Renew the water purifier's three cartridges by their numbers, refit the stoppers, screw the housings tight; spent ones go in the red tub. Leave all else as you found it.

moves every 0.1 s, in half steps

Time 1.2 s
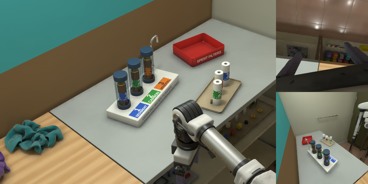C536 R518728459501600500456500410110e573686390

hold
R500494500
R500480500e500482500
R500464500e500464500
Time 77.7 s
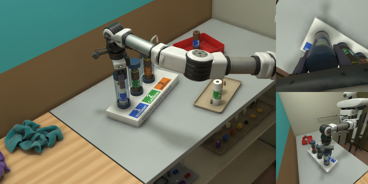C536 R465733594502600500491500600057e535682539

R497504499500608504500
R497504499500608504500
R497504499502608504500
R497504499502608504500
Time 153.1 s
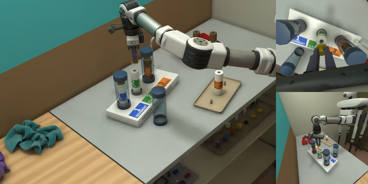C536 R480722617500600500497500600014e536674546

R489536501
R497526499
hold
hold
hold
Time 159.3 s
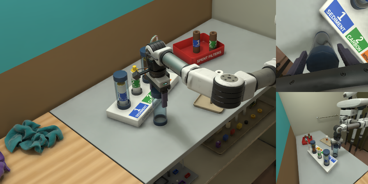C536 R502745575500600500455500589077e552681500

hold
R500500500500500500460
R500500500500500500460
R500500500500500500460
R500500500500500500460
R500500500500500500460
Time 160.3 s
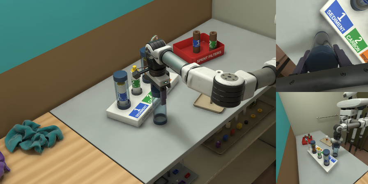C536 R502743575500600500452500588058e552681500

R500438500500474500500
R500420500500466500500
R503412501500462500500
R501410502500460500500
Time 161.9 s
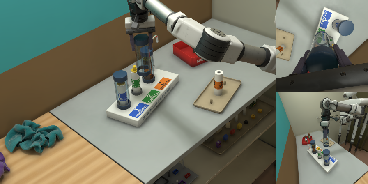C536 R489698599500600500400500498058e545658530

R455494575500460500500
R459494573501462502500
R467496559501470502500
R476496541500478500500
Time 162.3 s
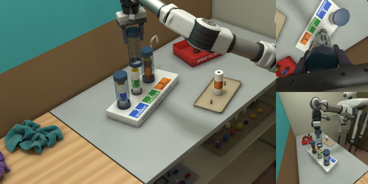C536 R480697615500600500405500470058e541659550

R486498521500488500500
hold
hold
hold
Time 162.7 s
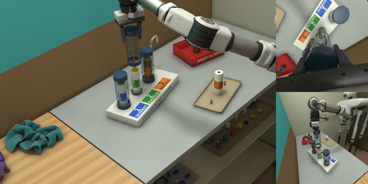C536 R479697617500600500406500466058e541659554

R499516498
R499536498
R499564498
R499584498
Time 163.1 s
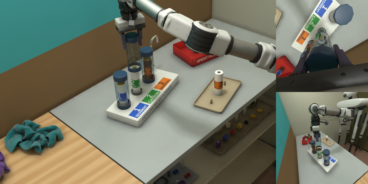C536 R479707616500600500406500467058e540662551

R499598498
R498598501
R500586500
R500568500
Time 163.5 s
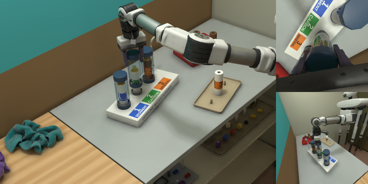C536 R479724616500600500406500467058e537670547

R500546500
R500532500
R499522498
R499518498
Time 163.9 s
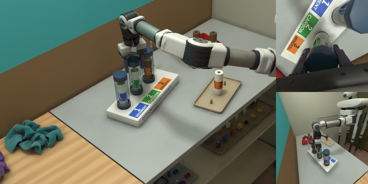C536 R479733616500600500406500467058e536674546

R500510500
hold
hold
R499506498500546500500
R499506498500592500500
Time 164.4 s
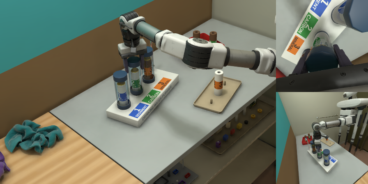C536 R479733616500600500402500478058e536675546

R499506498499612503500
R499506498499614503500
R499506498499616503500
R499506498499616503500
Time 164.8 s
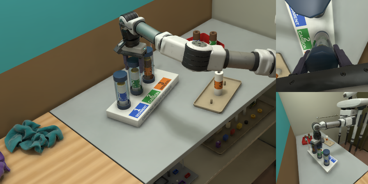C536 R479733616501600500417501556058e535677546

R499506498499616503500
R499506498499616503500
R499506498499616503500
R499506498501616502500
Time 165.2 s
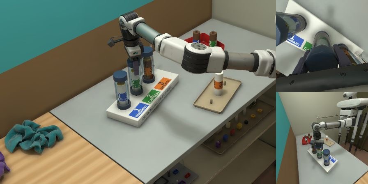C536 R479733616501600499486501599058e535679546

R499506498501616502500
R499506498501614502500
R499506498501614502500
R499504498501616502500
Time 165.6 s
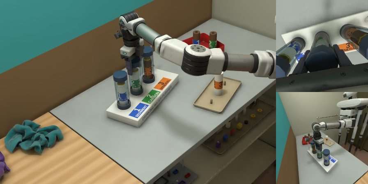C536 R479734616500600500563500577058e534681546

R499504498501616502500
R499504498501616502500
R499504498499616503500
R499504498499616503500
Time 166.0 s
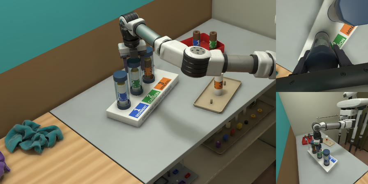C536 R479734617501600500600499505058e534682545

R499504498499616503500
R498504496499616503500
R498504496499614503500
R499504498499614503500
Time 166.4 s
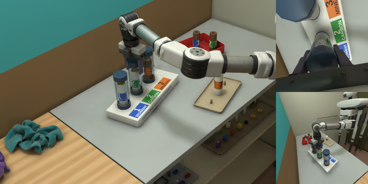C536 R479734616501600500571499429058e534684546

R499504498501616502500
R499504498502616504500
R499504498502616504500
R499504498501616502500
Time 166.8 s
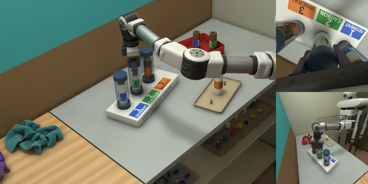C536 R479734616501600499495499400058e534685546

R499504498501616502500
R499502498501608502500
R499502498501568502500
R499502498501526502500
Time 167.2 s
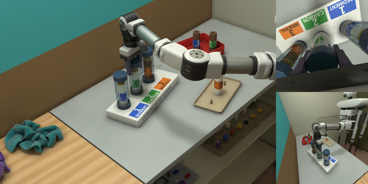C536 R479734616500600499432500427058e534685546

hold
hold
R500500500500500500500
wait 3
R500500500500500500512
hold
hold
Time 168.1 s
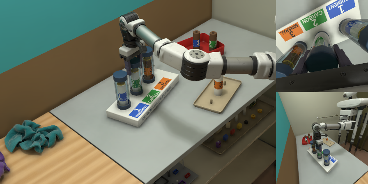C536 R479734616500600499431500428060e534685546

hold
hold
hold
R500500500500498500500
R499502498501464502500
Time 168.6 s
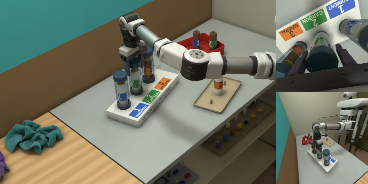C536 R479734617500600499433500426070e534685546

R499502498503418501500
R499502498502392499500
R500500500502388499500
R500500500500386500500
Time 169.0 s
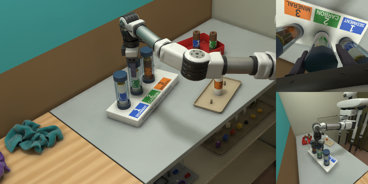C536 R479734616499600500503500400070e534685545

R502500499500386500500
R500500500502386499500
R500500500502386499500
R500500500502386499500
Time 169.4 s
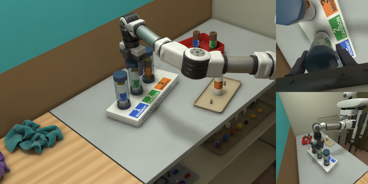C536 R479734616500600500576500435070e534683545

R501500502502386499500
R500500500502386499500
R500500500502386499500
R500500500500386500500
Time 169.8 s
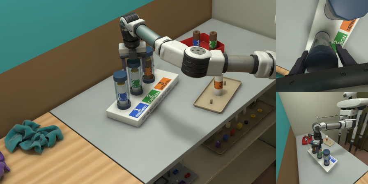C536 R479735616500600500600500502070e534682544

R500500500500386500500
R500500500502386499500
R500500500502386499500
R500500500502386499500
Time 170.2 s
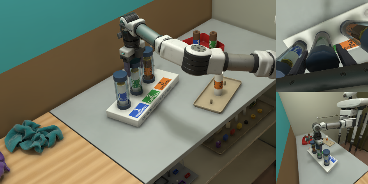C536 R479734616500600500558500581070e534680545

R501500502502386499500
R500500500502386499500
R500500500500386500500
R500500500499386498500
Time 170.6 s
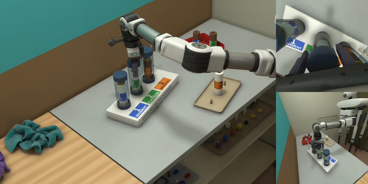C536 R479735616500600500479500598070e535678545

R500500500502386499500
R500498500502386499500
R500500500502386499500
R501500502500386500500e502492504
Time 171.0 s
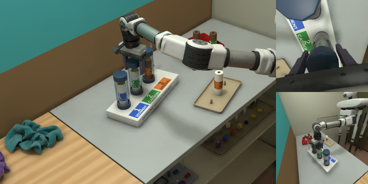C536 R479734616500600500413500550070e536675545

R500500500500386500500
R500500500502386499500
R500500500502388499500
R500500500501422497500
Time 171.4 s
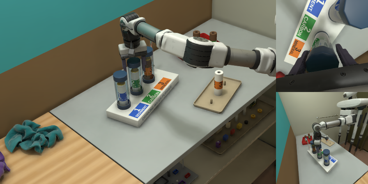C536 R479735616500600500404500473070e536673546

R500500500499466498500
hold
hold
R500500500500502500460
R500500500500502500460
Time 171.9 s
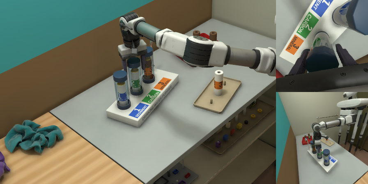C536 R479734616500600500406500466070e536672547

R500500500500500500460
hold
R500500500500500500460
R500500500500500500490
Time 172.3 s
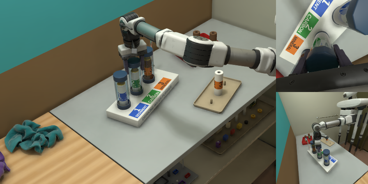C536 R479735616500600500406500466058e536672546

R500500500500504500490
R500500500500538500490
R500500500501582502500
R500500500501606502500
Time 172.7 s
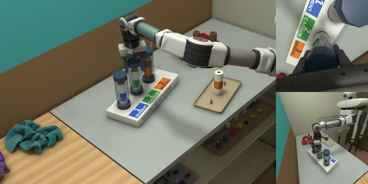C536 R479735616500600500401500484058e536673546

R500500500501612502500
R499500498499614503500
R499500498499614503500
R499500498499614503500
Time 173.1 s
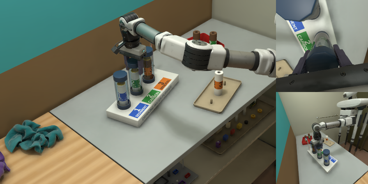C536 R479735616501600500428501569058e535676546

R499500498499614503500
R499500498499614503500
R499500498499614503500
R499500498499614503500
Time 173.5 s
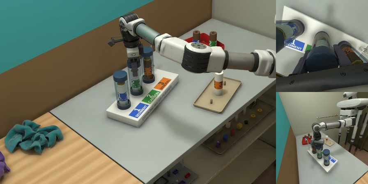C536 R479735616501600500503500600058e535679546

R501500497499616503500
R501500497499616503500
R501500497499614503500
R501500497499614503500
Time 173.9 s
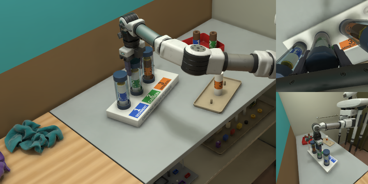C536 R479735617501600500576500565058e534681545

R499500498499614503500
R499500498499614503500
R498500496501614502500
R498500496501614502500
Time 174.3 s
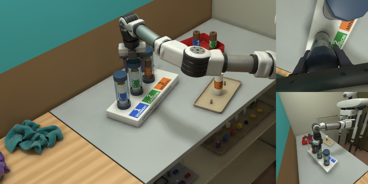C536 R479735617501600499599499488058e534682546

R498500496501614502500
R498500496502614504500
R499500498502614504500
R499500498502614504500
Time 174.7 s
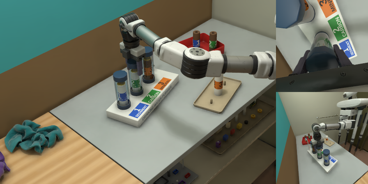C536 R479735616501600499558499418058e534684546

R498500496501614502500
R498500496501614502500
R498500496501614502500
R499500498501614502500
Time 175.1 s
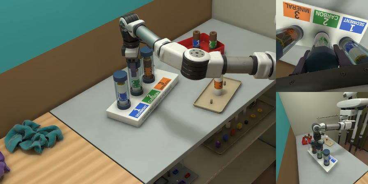C536 R479735616501600499489499401058e534685545

R499500498501612502500
R499500498501576502500
R499500498503532501500
hold
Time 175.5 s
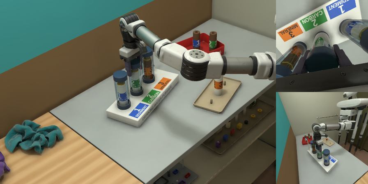C536 R479735616500600499430499428058e534685545

hold
R499500498503500501512
hold
hold
hold
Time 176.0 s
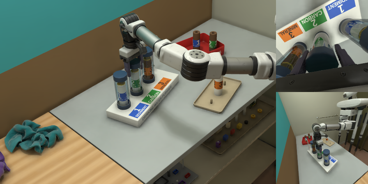C536 R479735616500600499430500429070e534686545

R500500500500496500500
R501500502500466500500
R501500502500428500500
R500500500502406499500
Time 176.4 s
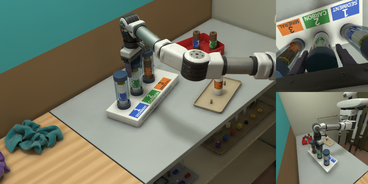C536 R479735616500600500443500418070e534685545

R500500500502404499500
R500500500500432500500
hold
R500500500500494500500
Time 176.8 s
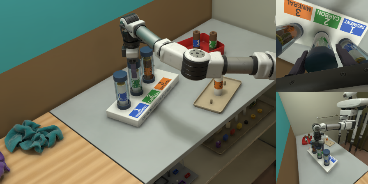C536 R479735616500600499496499400070e534684545

hold
hold
R500500500500502500460
R500500500500502500460
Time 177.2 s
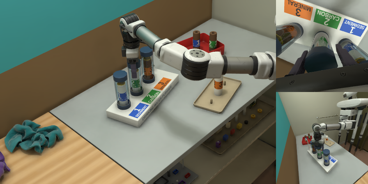C536 R479735616500600500496500400070e534684545

R500500500500500500460
hold
R500500500500500500460
R499500498500500500490
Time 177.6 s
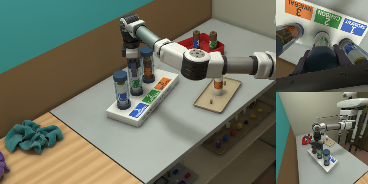C536 R479736617500600500496500400058e534685545

R499500498500502500490
R499500498500534500490
R499500498500574500500
R499500498498576501500
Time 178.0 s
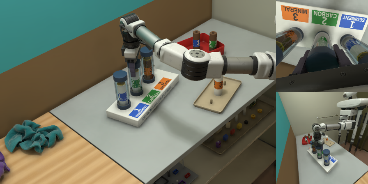C536 R479736617500600500472500404058e534685545

R499500498498552501500
R498500496498526501500
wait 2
R501500497500510500520
hold
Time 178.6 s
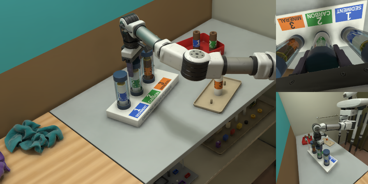C536 R479736617500600500454500411057e534685545

hold
hold
hold
R500500500
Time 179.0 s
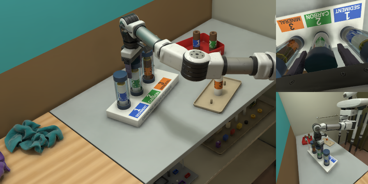C536 R479735616500600500451500413077e534685545

hold
hold
hold
R500484500500504500500
R500466500500508500500
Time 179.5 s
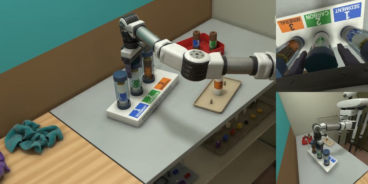C536 R479735616500600500449500414077e534685545

R500438500498514501500
R501416502500520500500
R508408512500524500500
R518420527500526500500
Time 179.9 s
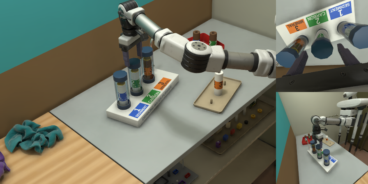C536 R479719617500600500438500421077e535677548

R530448550500526500500
R540480569500526500500
R545506580500524500500
R545516580500522500500
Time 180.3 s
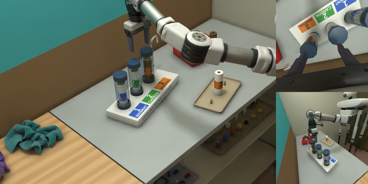C536 R487712630500600500424500434077e535674556

R535516560500516500500
R525512539500510500500
R512506519
hold
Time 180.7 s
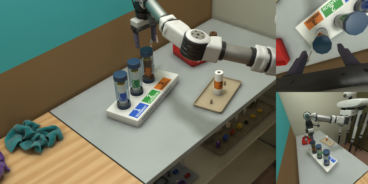C536 R493715639500600500419500441077e535675562

hold
hold
R499510498
R498524496
R498544496
